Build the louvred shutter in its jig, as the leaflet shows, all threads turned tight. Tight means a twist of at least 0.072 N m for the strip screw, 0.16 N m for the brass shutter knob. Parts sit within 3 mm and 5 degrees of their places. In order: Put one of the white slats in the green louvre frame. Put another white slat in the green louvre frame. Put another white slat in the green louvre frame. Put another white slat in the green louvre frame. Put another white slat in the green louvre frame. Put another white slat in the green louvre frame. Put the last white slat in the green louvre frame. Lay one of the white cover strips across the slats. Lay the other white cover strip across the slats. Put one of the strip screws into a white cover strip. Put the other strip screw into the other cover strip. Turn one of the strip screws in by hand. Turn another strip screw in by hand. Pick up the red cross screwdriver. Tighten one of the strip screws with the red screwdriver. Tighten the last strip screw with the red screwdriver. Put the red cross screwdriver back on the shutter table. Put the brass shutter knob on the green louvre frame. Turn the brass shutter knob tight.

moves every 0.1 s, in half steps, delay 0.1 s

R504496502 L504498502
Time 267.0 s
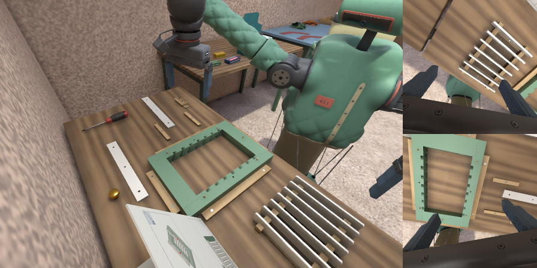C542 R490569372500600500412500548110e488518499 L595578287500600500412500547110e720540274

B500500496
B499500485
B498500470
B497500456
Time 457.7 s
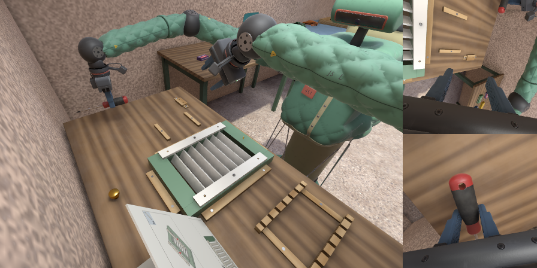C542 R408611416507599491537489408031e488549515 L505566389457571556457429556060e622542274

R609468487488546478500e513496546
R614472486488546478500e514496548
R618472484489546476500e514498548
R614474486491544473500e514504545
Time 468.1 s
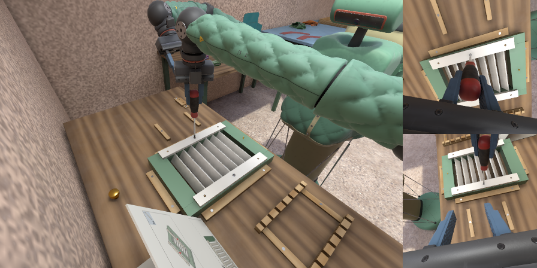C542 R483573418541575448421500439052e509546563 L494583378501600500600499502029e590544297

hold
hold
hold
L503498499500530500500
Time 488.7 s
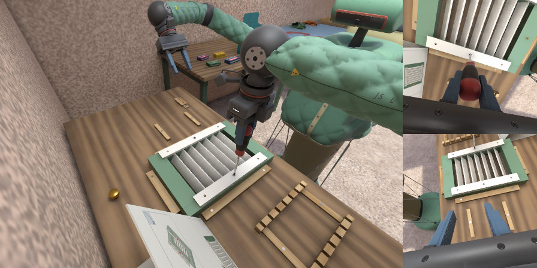C542 R483573418541575448421500439052e509547563 L528583335500600500585500553029e634543268

L502502501500596500500
L502502501500564500500
hold
hold
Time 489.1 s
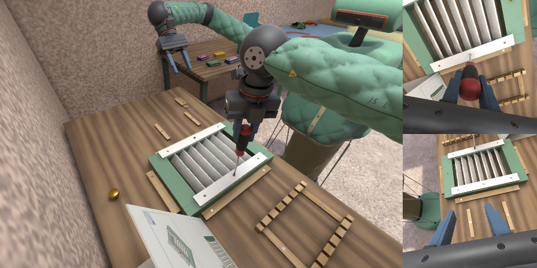C542 R483573418541575448421500439052e509547563 L527583335500600500600500505029e633547268

hold
L503500499500494500500
L503500499500486500500
L504494500500488500500
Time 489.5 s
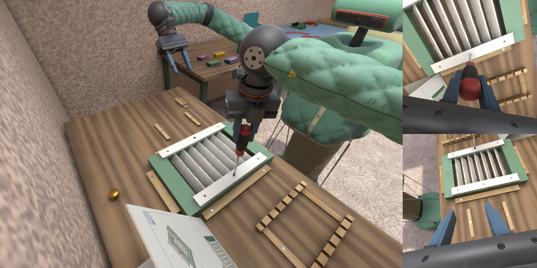C542 R483573418541575448421500439052e509547563 L527583335500600500600500506029e633547268

L504490500
L504480500e494492506
L502474504502494501500e493488507
L492466523510466507500e490490508
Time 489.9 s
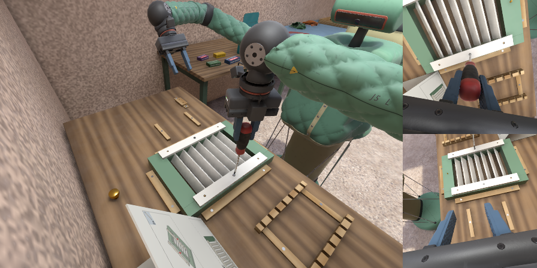C542 R483573418541575448421500439052e509547563 L528580335500600500599500511029e633544268

L478464548521434511500e486494507
L465480573530418512500e476498511
L457502589532418509500e465504513
L453516598534418506500e456510517
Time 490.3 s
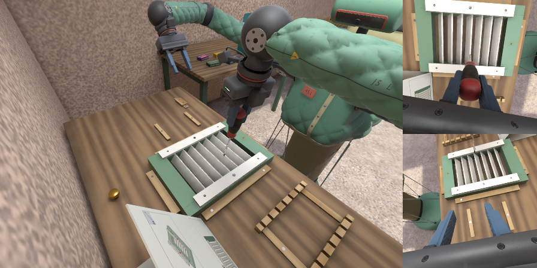C542 R483573418541575448421500439052e509547563 L522576347490599513585501553029e632543270

L453516603538418503500e453512517
L454516604543418499500e455510518
L454514604545420496500e451512521
L454512601547424490500e451514521
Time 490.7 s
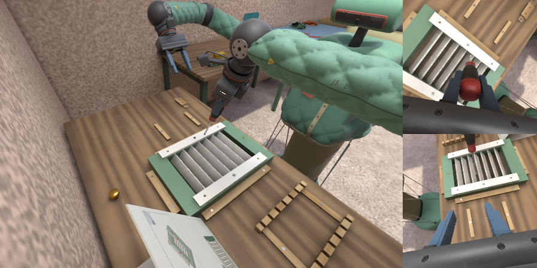C542 R483573418541575448421500439052e509547563 L510580370475591532535477591029e622543274

L454514601550426489500e449512524
L454514601553426484500e448512526
R508502495 L455514602555428481500e445512529
R521528478 L454512601557432478500e443512532
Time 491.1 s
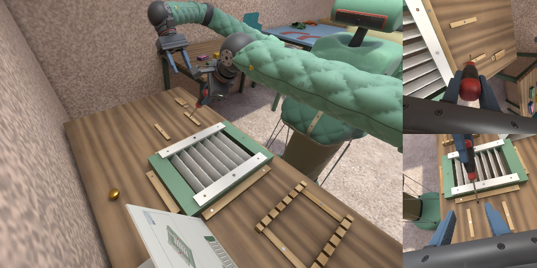C542 R483573418541575448421500439052e509546563 L501583388465582546489448585029e615543278

R534556458e481500471 L459510593554440480500e448510533
R543568449e478500464 L474506562538462486500e461510523
R539560454e479502467
R530546465e481504471
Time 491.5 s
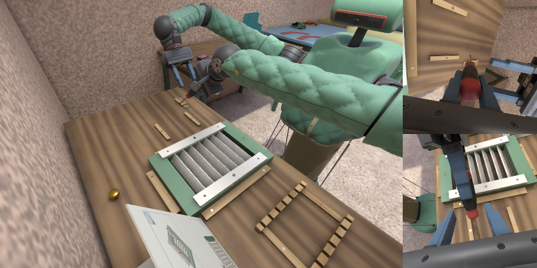C542 R489585410541575448421501439052e507546559 L494586404457571556457430556029e607543284

R524530475499500502460
R513514487499500502460 L503498502
R507502497500500500460
R503496499500500500490
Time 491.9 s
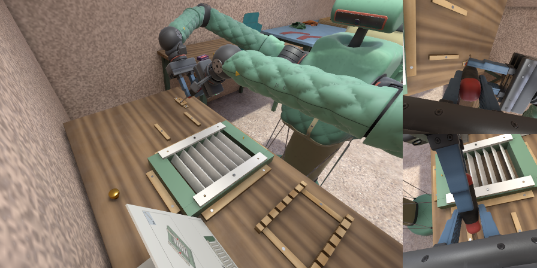C542 R493591406541575448421500439031e505547556 L494586404457571556457430556029e607543284

R503496499500500500490
R504496498500500500490
L503496499
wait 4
L502498501502500501522
hold
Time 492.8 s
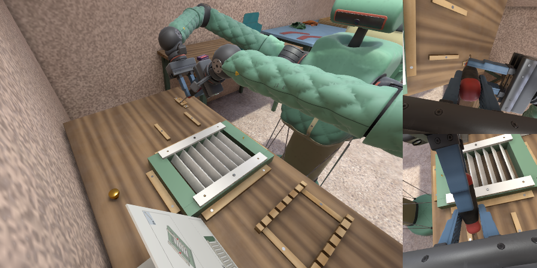C542 R493591406540575448421500439031e505547556 L494585404457571556457430556029e607543284

hold
L503496499
L514480485
L532450461
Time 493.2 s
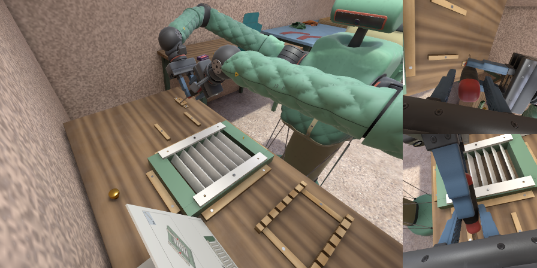C542 R493591406541575448421500439031e504547556 L494585404457571557457429556051e608543283

R479502503500492507500 L550434437495498497500e553488470
R438510507499478523500 L561444425487498491500e557474475
R404520512500468533500 L567466419481500485500e556472479
R391524513500462536500 L571490413479502481500e556486477
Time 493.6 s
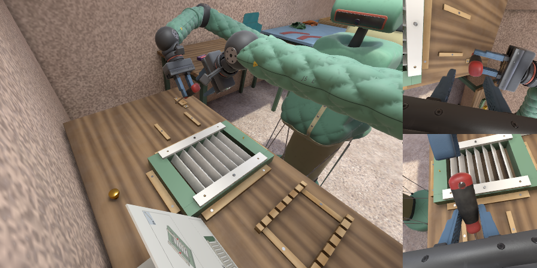C542 R487592406539577450426494433031e503547555 L502575393458574553455433558051e618539278

R390524512502460534500 L574502405479502481500e561494473
R390522512503460535500 L576504401478500483500e565494473
R393520511504460534500 L578504402478500483500e563492476
R390520515504458534500 L580504402476500482500e562494478
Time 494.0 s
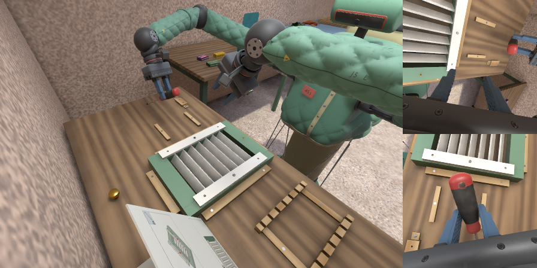C542 R461598409530587462454478414031e498547544 L519575371469587540447450568051e637535271

R390520512504456531500 L580502402478500483500e560496481
R391522513508456529500 L579506404478500483500e559500483
R390522512509456527500 L579504401478500483500e557502485
R390520512509456527500 L578504403477500480500e556500487
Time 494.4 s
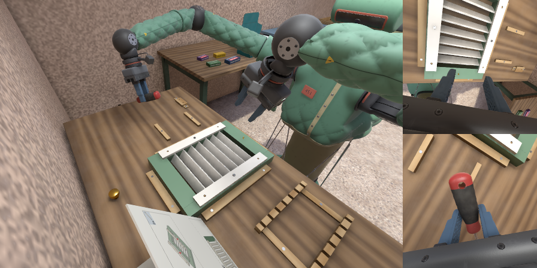C542 R441603412523593472484475404031e495547536 L533576354479594527443465574051e649533267

R389520514509454527500 L579502401477500480500e555500488
R390518515511452526500 L579502401476500482500e555504488
R396522514514452523500 L579502401478500483500e557506489
R404530512513454520500 L579502401478500483500e554510490
